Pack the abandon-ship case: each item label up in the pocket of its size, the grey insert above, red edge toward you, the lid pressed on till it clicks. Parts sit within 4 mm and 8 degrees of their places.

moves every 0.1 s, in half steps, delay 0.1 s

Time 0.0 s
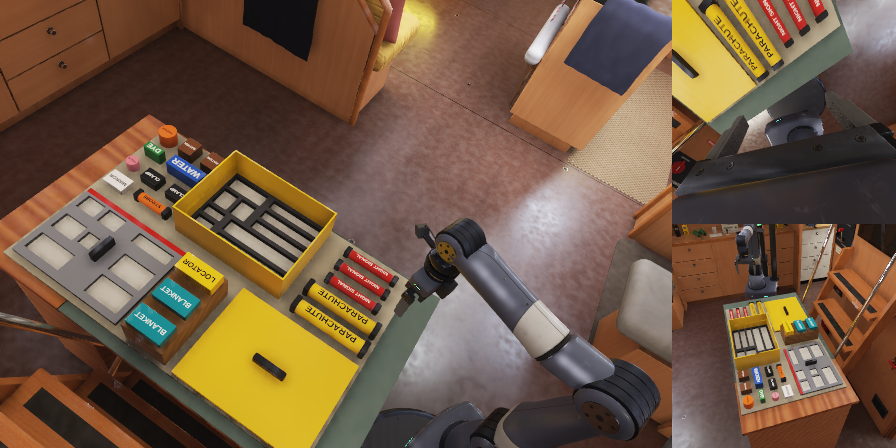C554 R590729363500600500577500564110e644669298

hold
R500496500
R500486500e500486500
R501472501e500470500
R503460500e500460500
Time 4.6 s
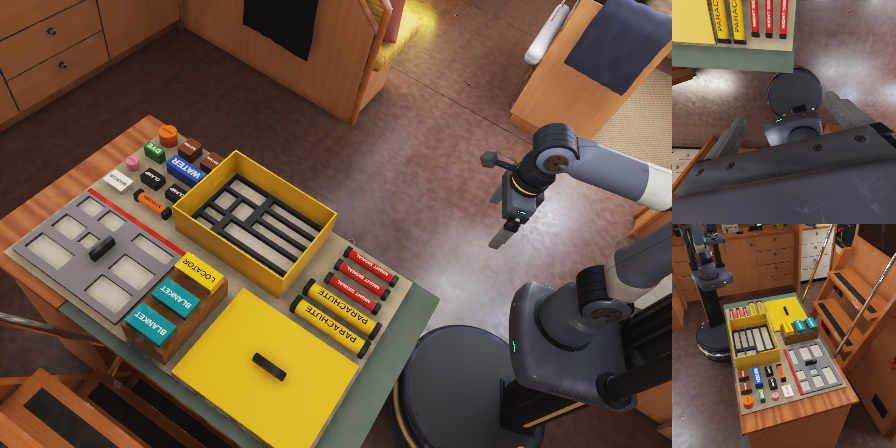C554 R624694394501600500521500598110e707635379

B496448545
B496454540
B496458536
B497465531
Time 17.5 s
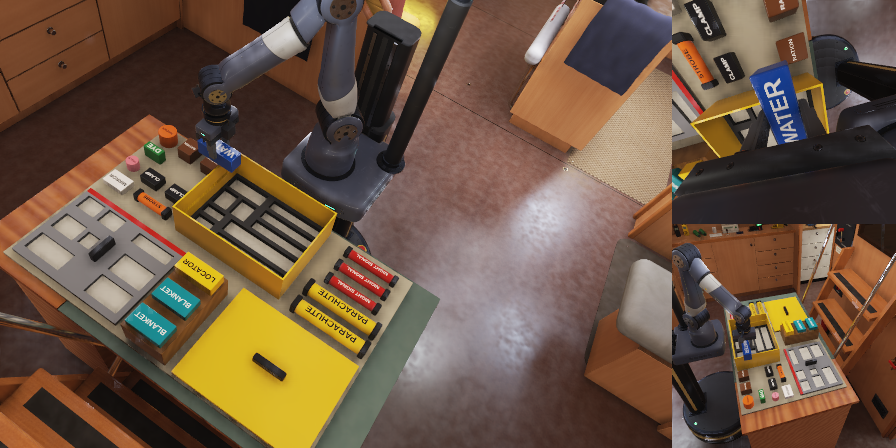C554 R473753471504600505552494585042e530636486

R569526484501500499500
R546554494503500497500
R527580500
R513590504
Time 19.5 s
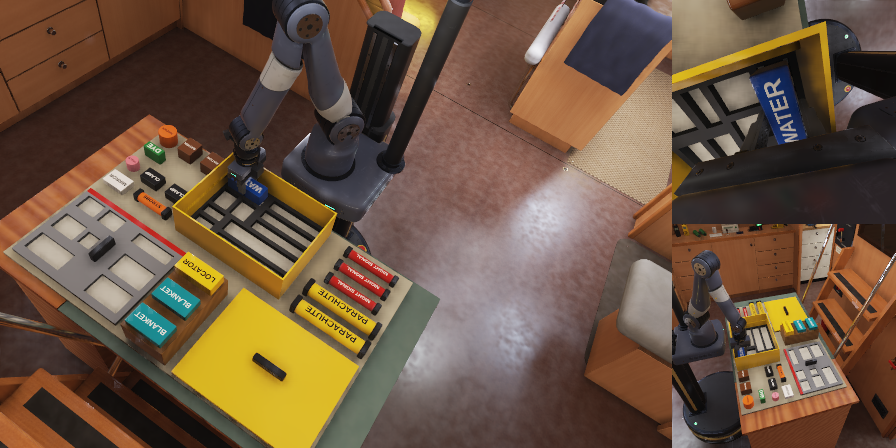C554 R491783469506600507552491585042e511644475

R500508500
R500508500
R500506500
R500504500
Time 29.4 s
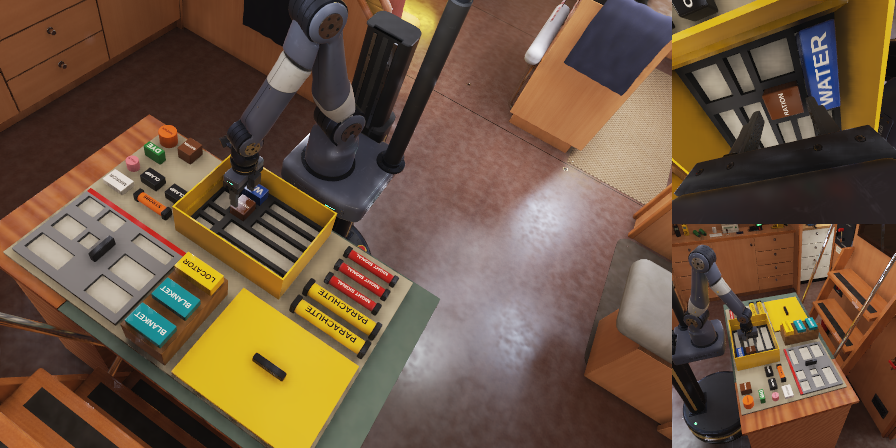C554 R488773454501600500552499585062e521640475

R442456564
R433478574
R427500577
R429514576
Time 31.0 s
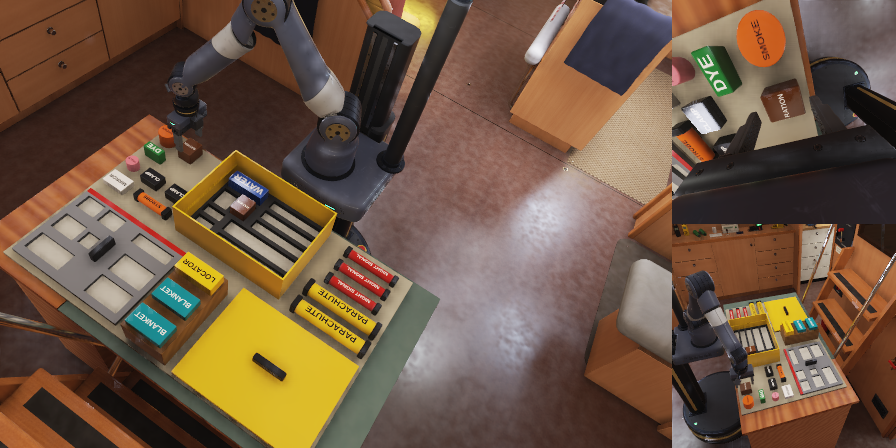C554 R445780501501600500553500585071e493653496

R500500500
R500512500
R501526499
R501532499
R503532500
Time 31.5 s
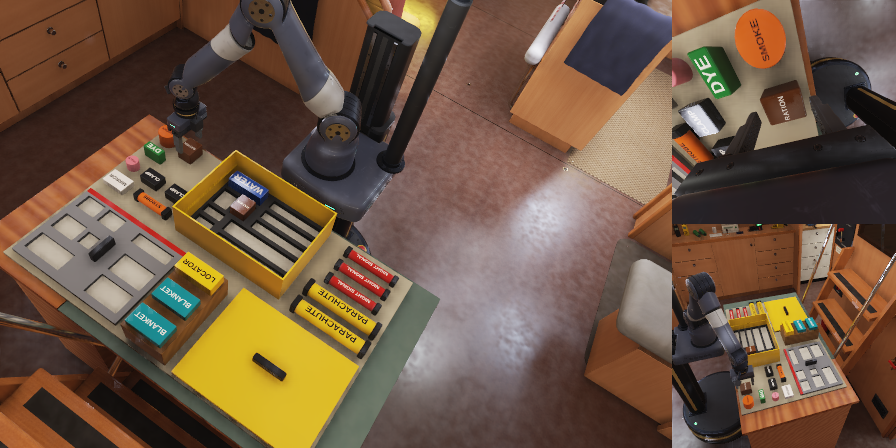C554 R445783501501600500553500585071e491654496

R501524501
R501516501500500500480
R500508500
hold
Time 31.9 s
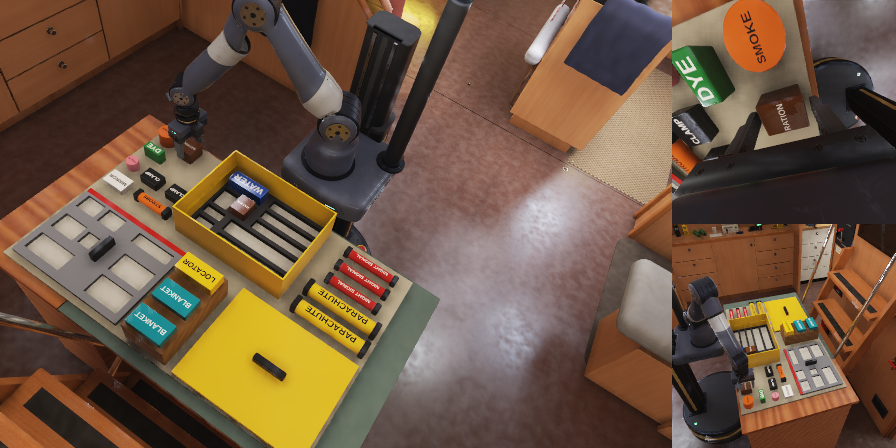C554 R445788501501600500553499585071e487657496

R501500499
hold
hold
R501500499500500500492
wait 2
R500480500
R500456500
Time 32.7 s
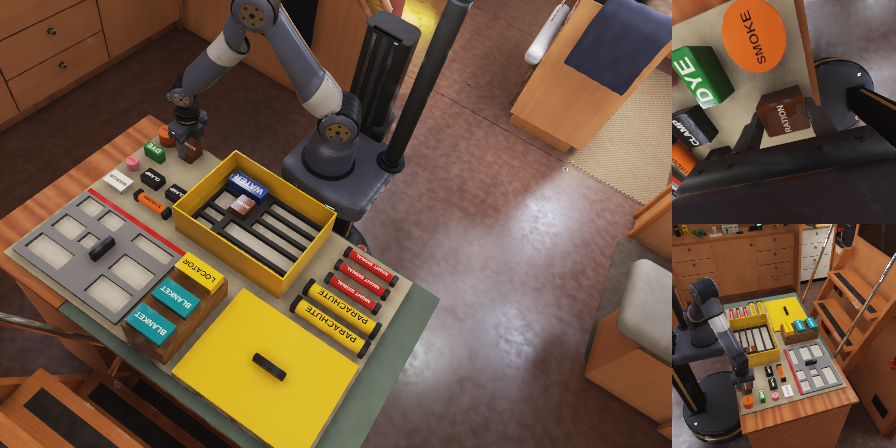C554 R445789501501600500553499585058e487657496

R504426496
R512408487
R523406472
R533414457
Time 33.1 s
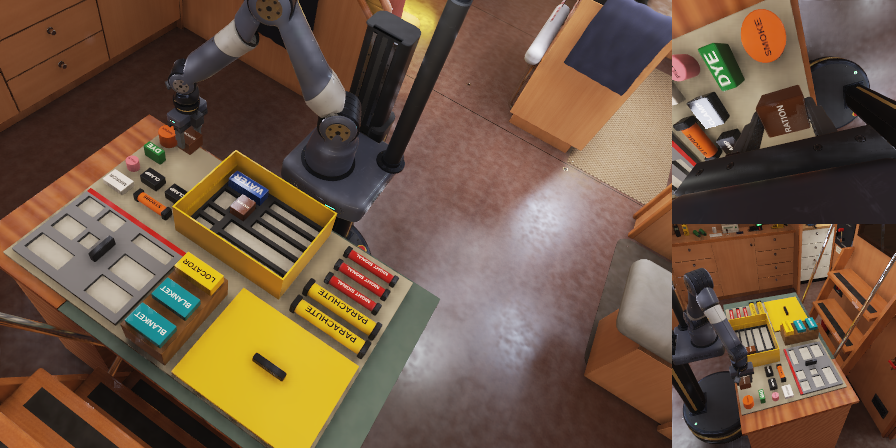C554 R446775499501600500553500585058e498649495

R545426444
R551446435
R556462427
R561476421
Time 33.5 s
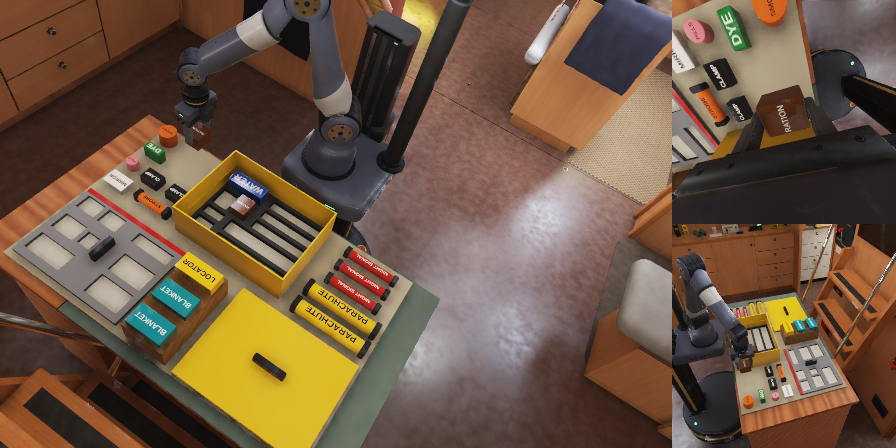C554 R455759488500600501553499585058e515641490

R564488418
R561498421
R555510431
R545524444
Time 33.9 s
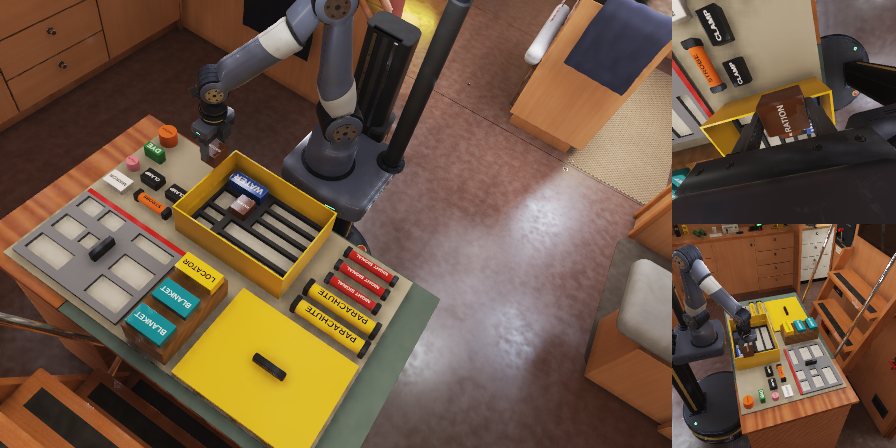C554 R469755470500600501553499585058e526637485

R529550462
R515576478
R507590490
R501588499
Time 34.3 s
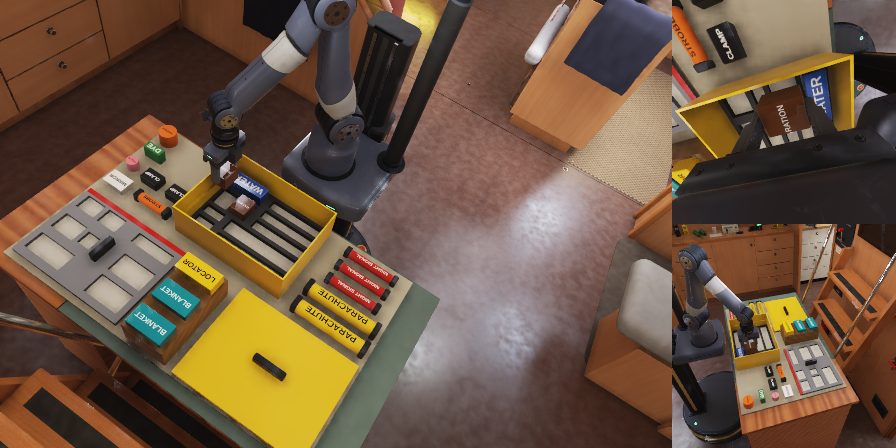C554 R476766461501600501553499585058e521639480

R500564500
R501538501
R501518501
hold
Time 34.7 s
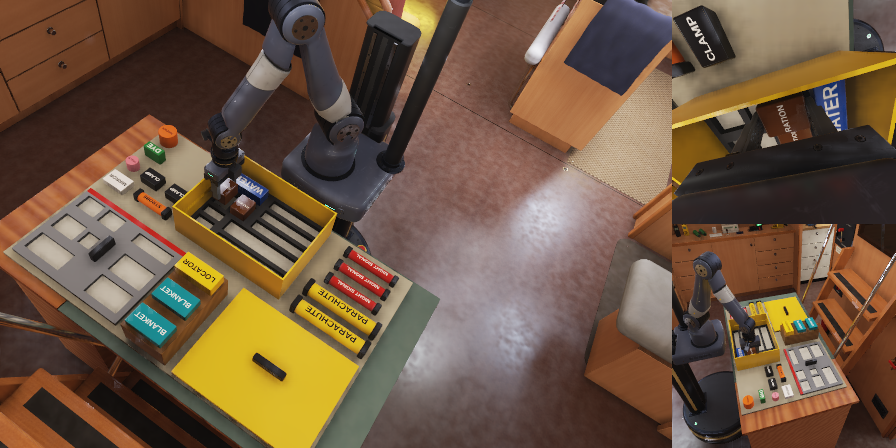C554 R476781460501600500553499585058e508645474

hold
R501500501
R501504501500498500500
R500508500
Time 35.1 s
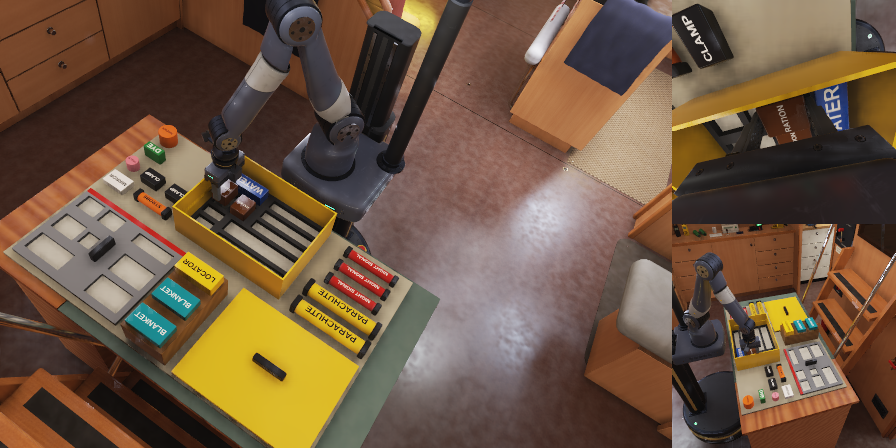C554 R476782461501600500553499585058e507646474

R500508500
R500508500
R503508500
R503508500
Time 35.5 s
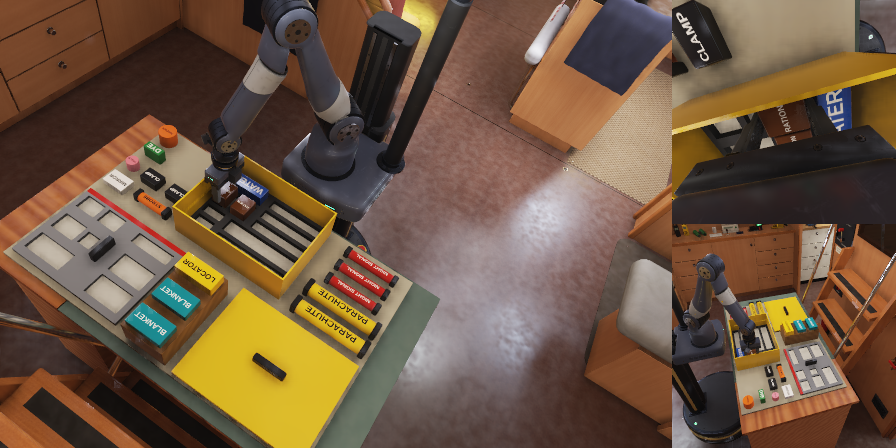C554 R476783461501600500552499585058e505647473

R500508500
R499508501
R500508500
R501508501
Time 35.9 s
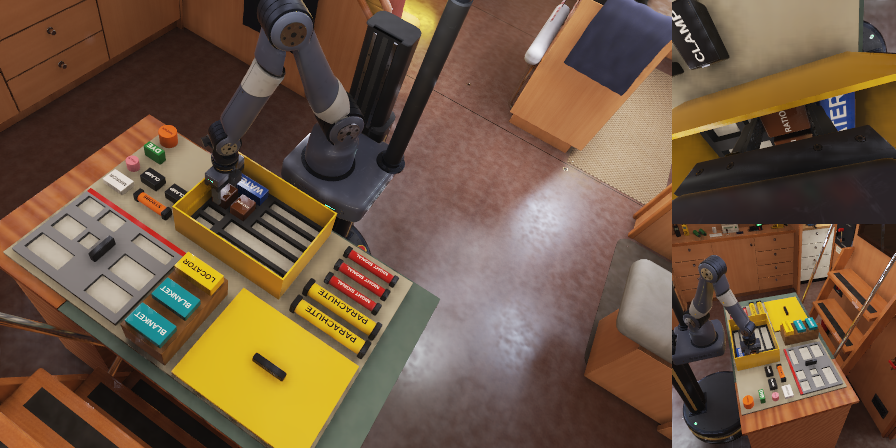C554 R476786460501600500552499585058e503648472

R501508501
R500506500
R500502500
hold
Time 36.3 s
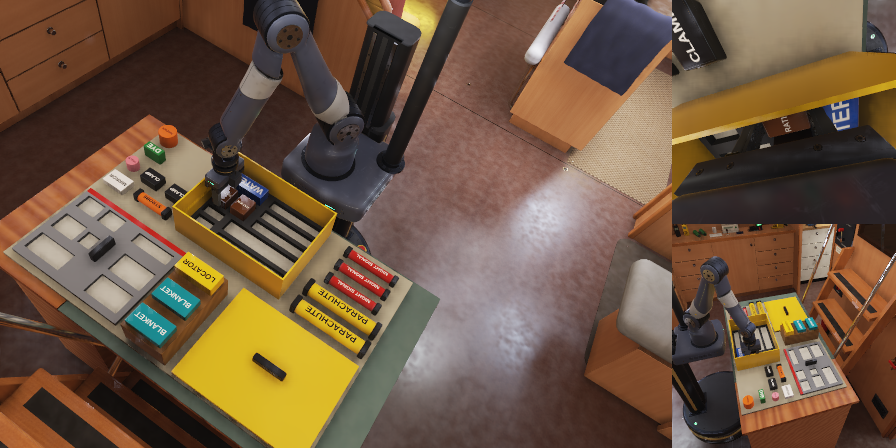C554 R476788460501600500552499585058e502649471

hold
R501500501500500500510
R500500500500500500504
hold
hold
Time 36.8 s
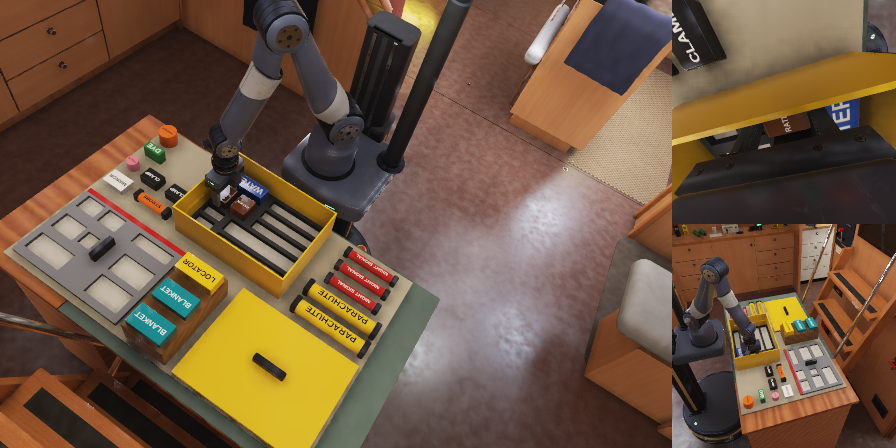C554 R476788460501600500552499585062e501649471

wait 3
R501480501
R499458501
R497432503
R493414505
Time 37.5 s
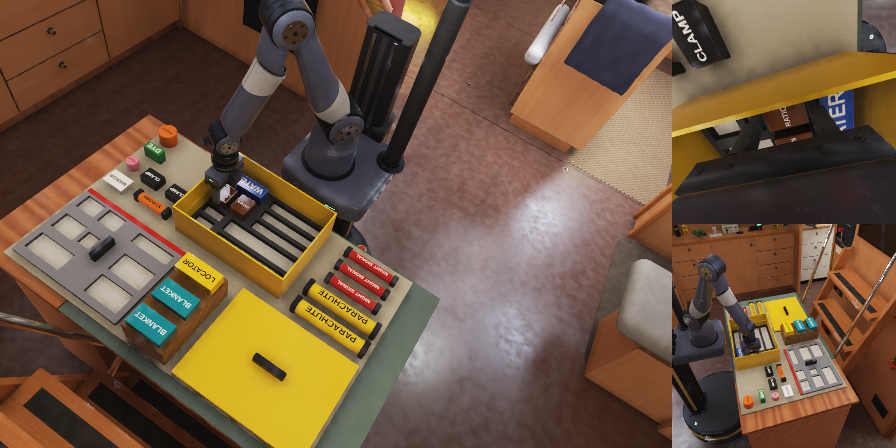C554 R476785460501600500552499585062e506647473

R479414514
R460426526500500500478
R438446538
R423468546
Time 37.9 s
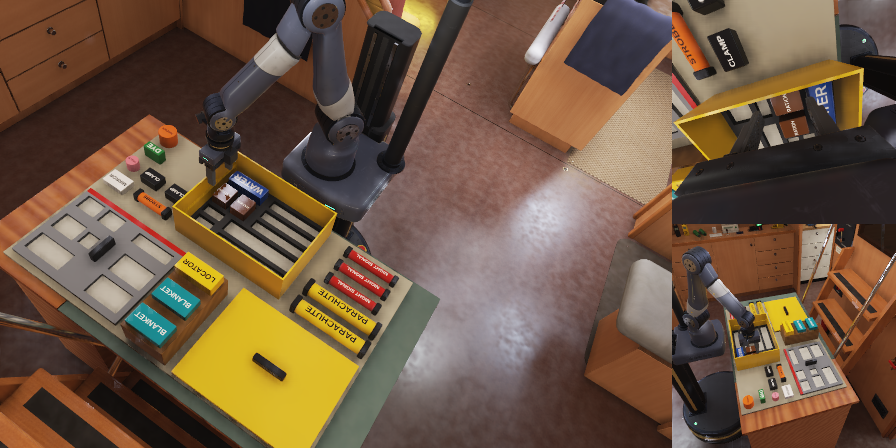C554 R471765464500600500552500585057e519640481

R415486552
R413496554
R413500554
R416502554
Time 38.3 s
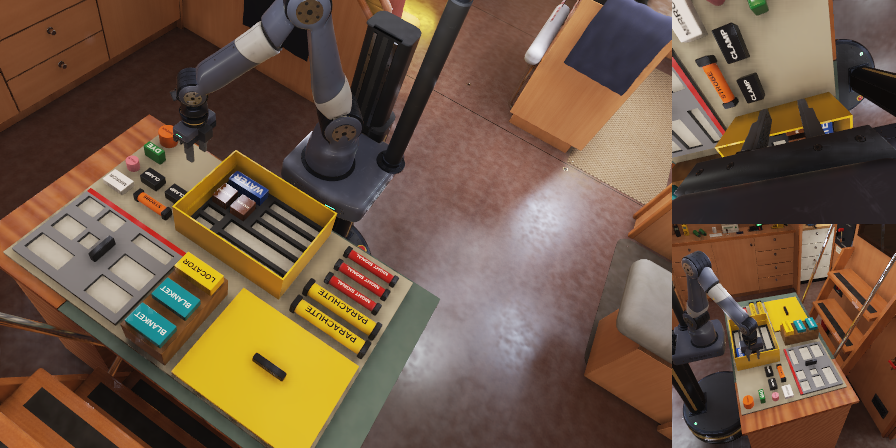C554 R453761474501600500552500585040e511642485

R416508554
R416516551501502501500
R422530548
R430544544
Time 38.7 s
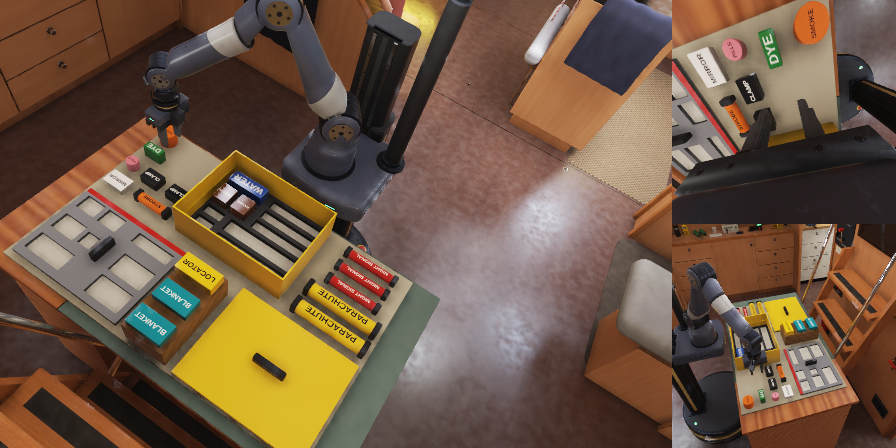C554 R434763486501600500553499585040e498649489

R444560535
R463566523
R482554511
R494536503
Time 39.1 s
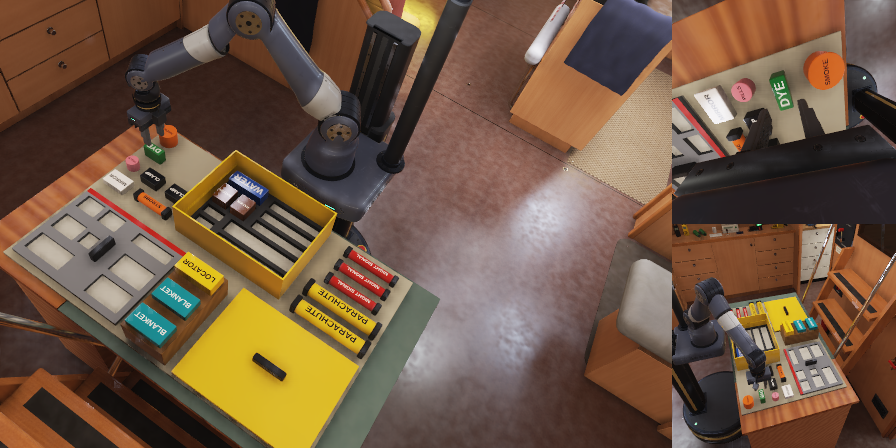C554 R421775494501600500553499585040e484660492

R500516500
hold
hold
R503512500
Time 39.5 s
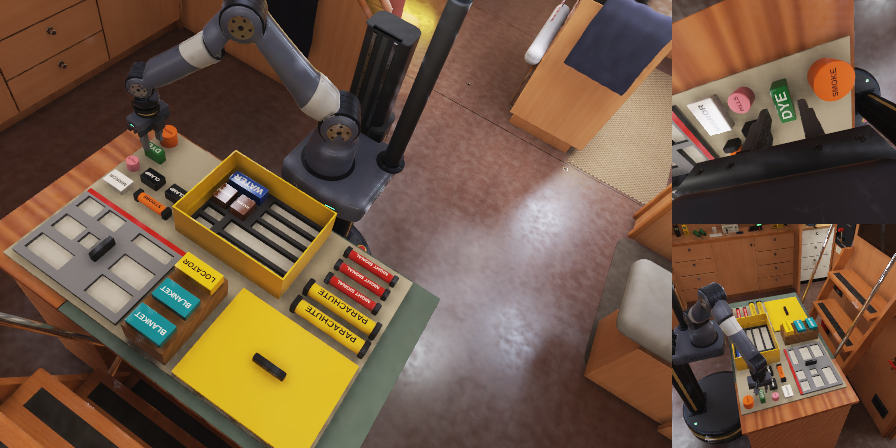C554 R420780495501600500553499585040e481663493

R503526500
R501534499
R501530499
R501524499
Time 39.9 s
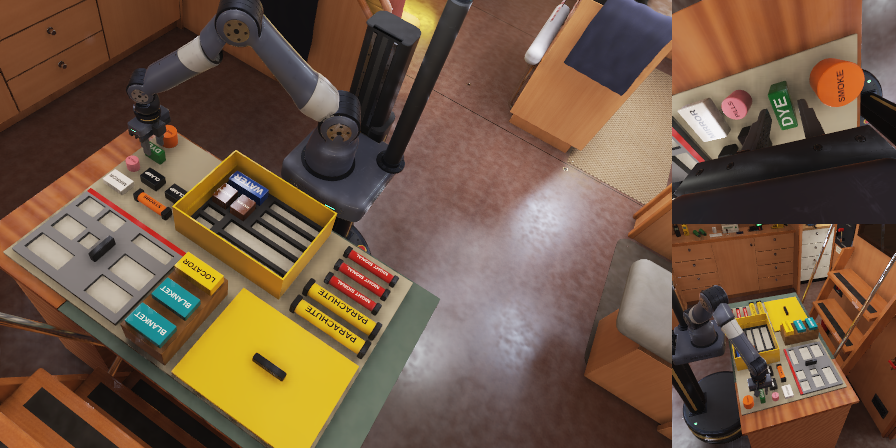C554 R421785494501600500553499585040e479665492

R503516500500500500479
R501508501
hold
R500500500
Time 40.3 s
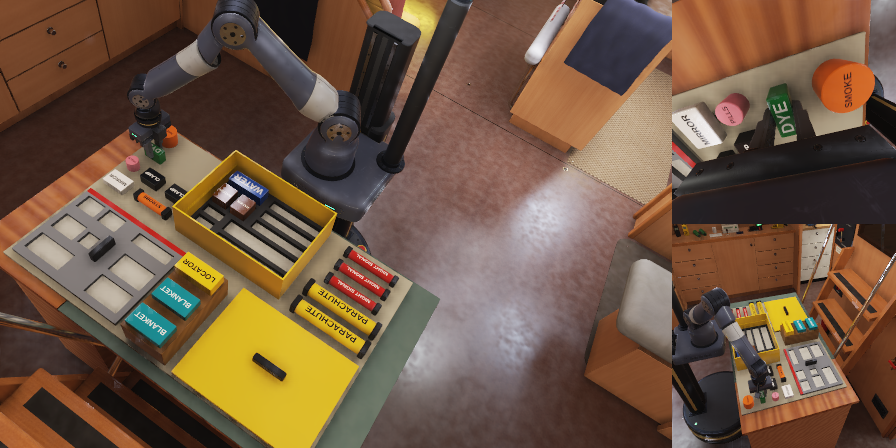C554 R421789494501600500553499585026e477668492

hold
R501500499500500500492
hold
R500496500
R501478501
R503454500
R510424492
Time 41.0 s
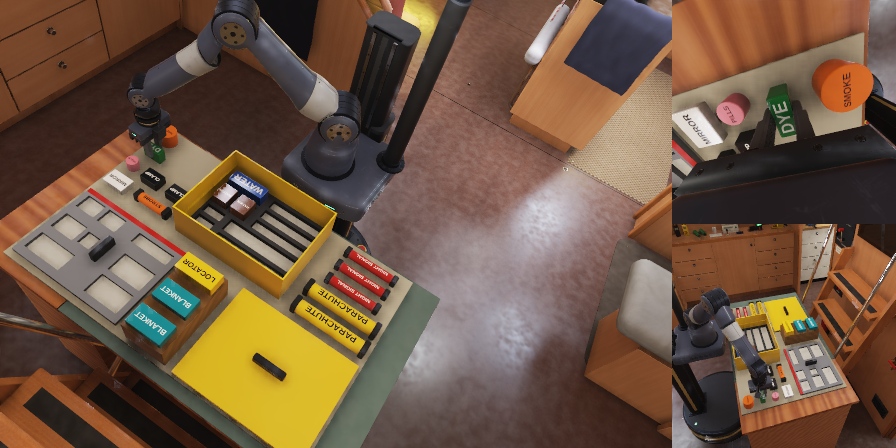C554 R421788494501600500553499585025e478667493

R519406482
R535404470
R547416457
R558432445
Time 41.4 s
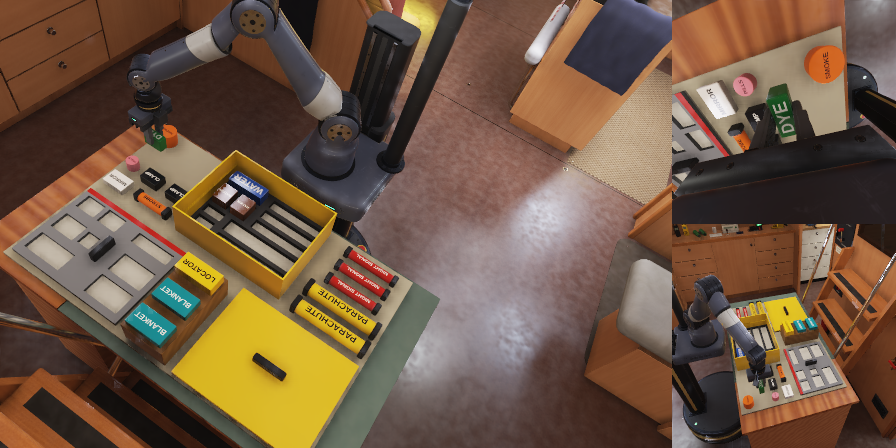C554 R425769491501600500553499585025e489656491

R569446436
R573462431
R576474428
R579486425
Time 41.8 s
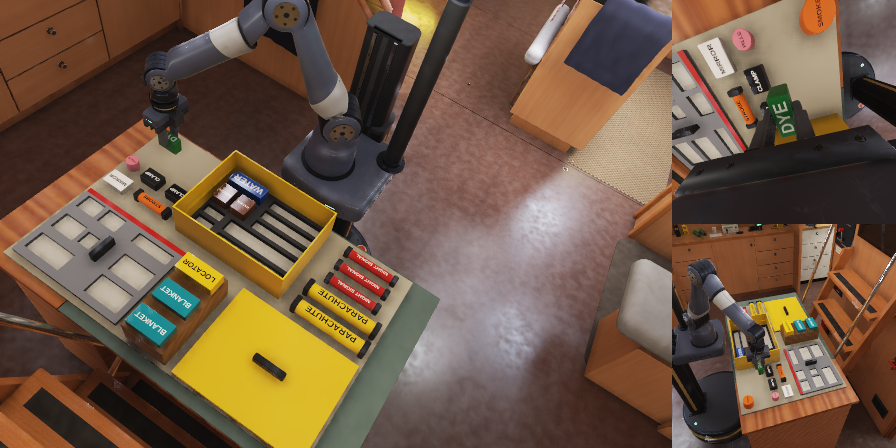C554 R439757477501600501553499585025e504646485

R580494427
R579498425
R577500427
R572510433
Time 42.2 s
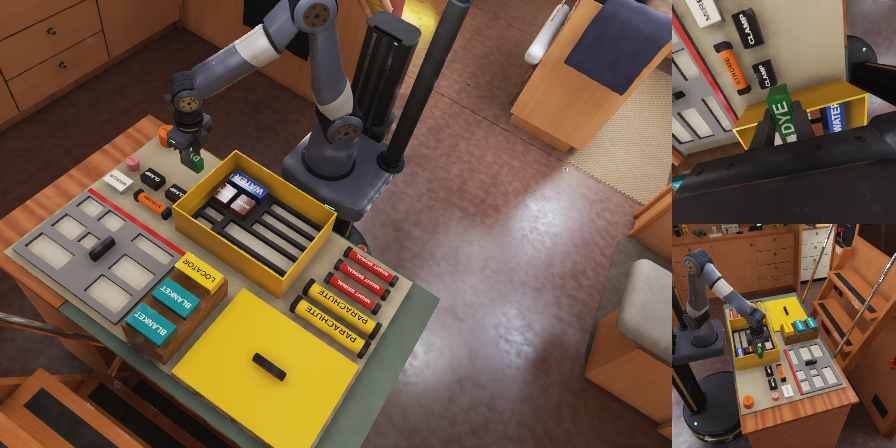C554 R456755461501600501553499585025e516641480

R561524442
R539550463
R518572484
R504586496
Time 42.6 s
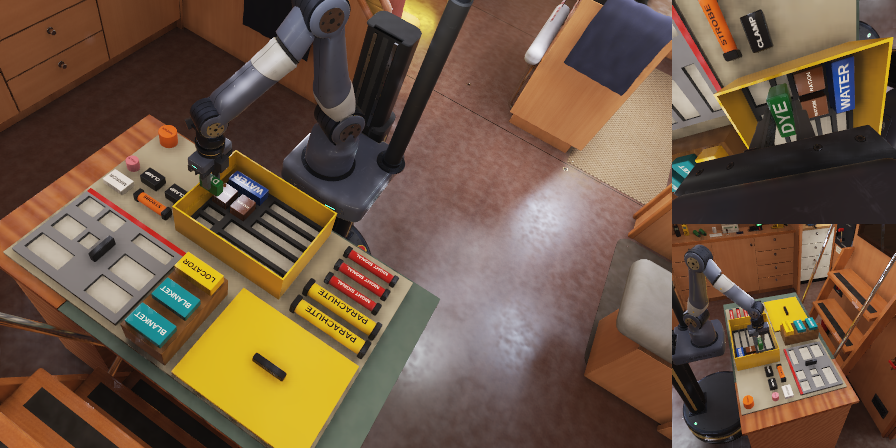C554 R469761448501600501553499585025e519641475

R500588500
R500568500
R501542501
R501520501
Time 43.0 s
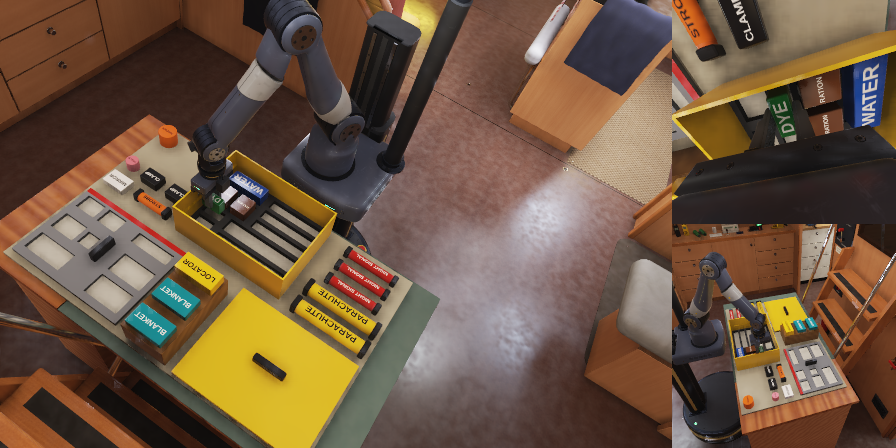C554 R470779448501600501553499585025e507647468

hold
hold
hold
R500500500
R500506500
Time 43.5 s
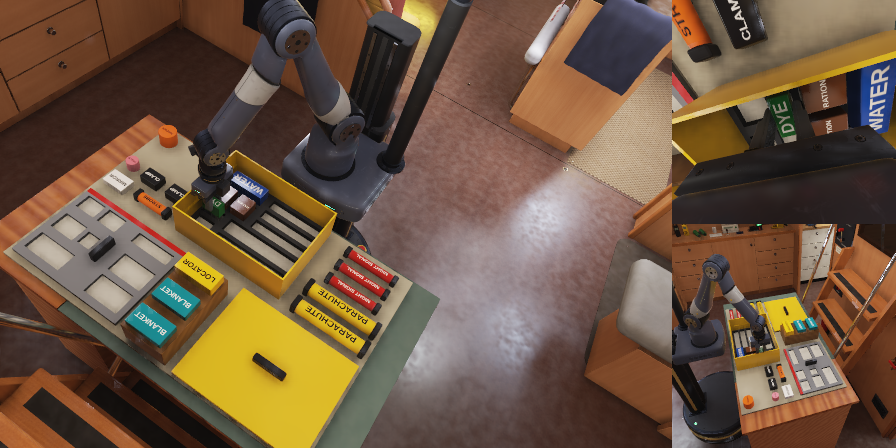C554 R470782448501600501553499585025e505649467

R500510500
R501510501
R501510501
R501510501
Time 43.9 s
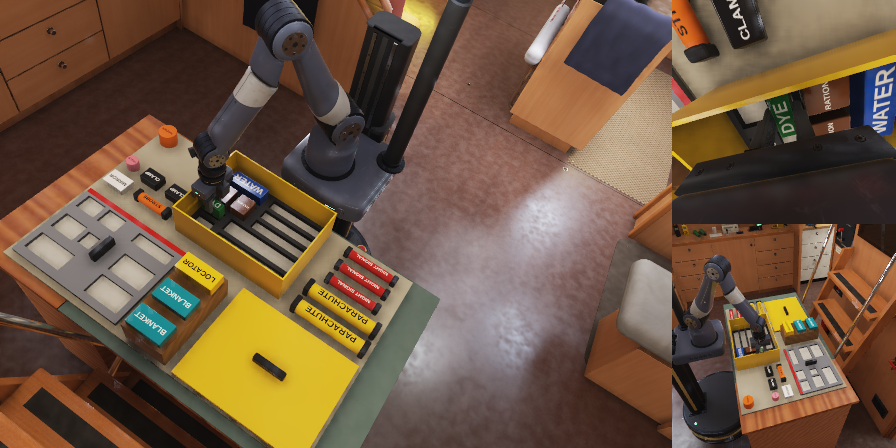C554 R470784448501600501553499585025e503650466

R500510500
R500510500
R500510500
R500510503
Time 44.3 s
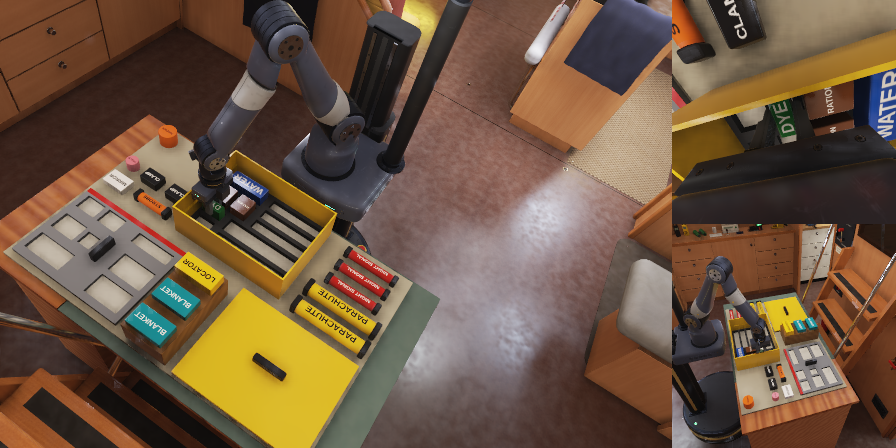C554 R470786448501600501553499585025e501651465

R500506503
R501502501
hold
hold
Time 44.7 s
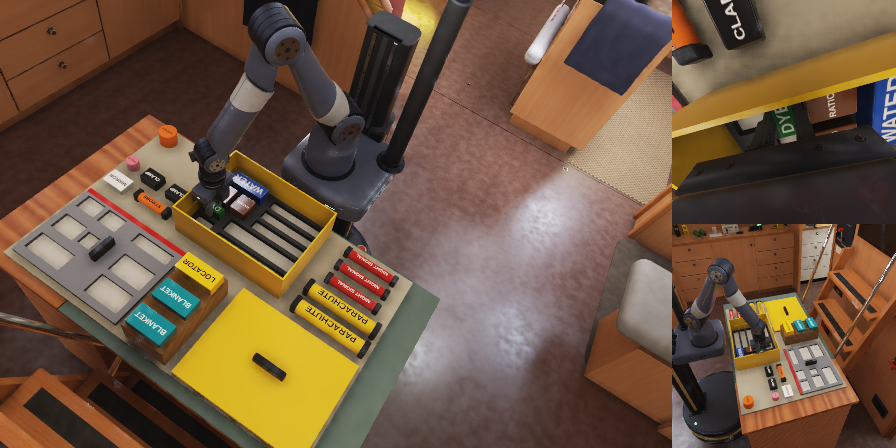C554 R470788448501600501553499585025e500652465

hold
R500500500500500500510
R500500500500500500504
hold
hold
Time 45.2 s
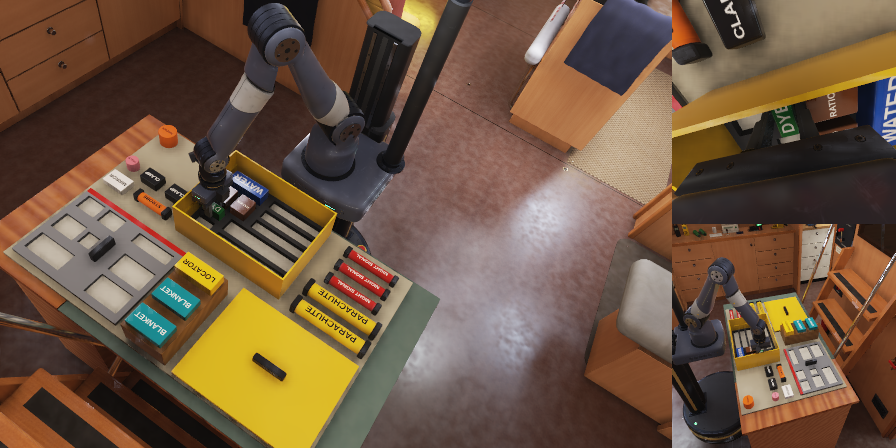C554 R470788448501600501553499585031e500652464

hold
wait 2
R500476500
R499450501500498500500
R497424506500490500500
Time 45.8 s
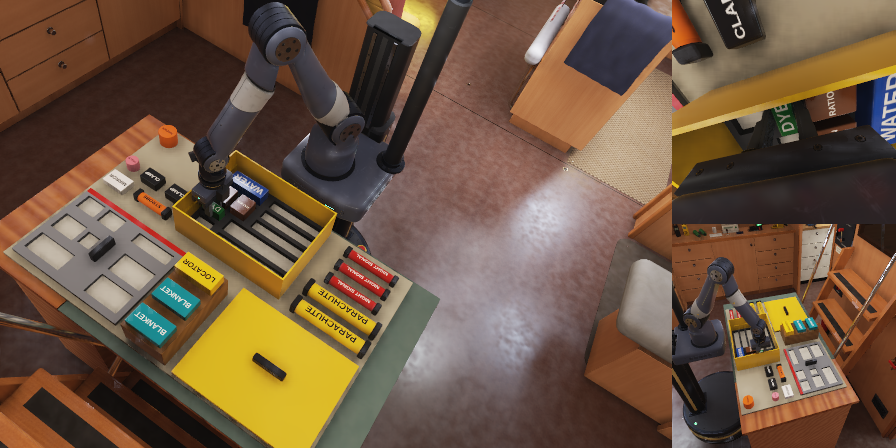C554 R470787448501600501553499585029e502651465

R494408513500480500500
R482414529500476500500
R468432550500476500538
R454462572500474500500
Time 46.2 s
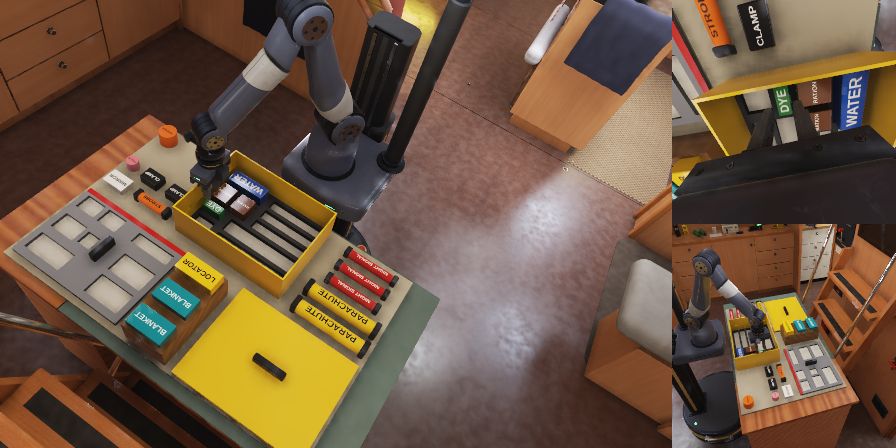C554 R468770449501600501544499590029e514643474

R443486586500472500500
R439498591500472500500
R438502592500472500500
R442502591503472500500
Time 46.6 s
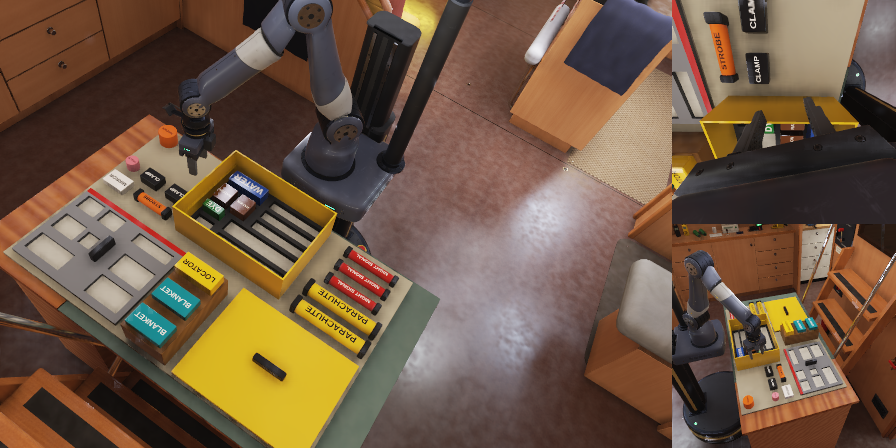C554 R456763468501600500522500597060e512642482

R441504592503470500500
R438508592501470501500
R438514592501472501500
R441520589500472500500
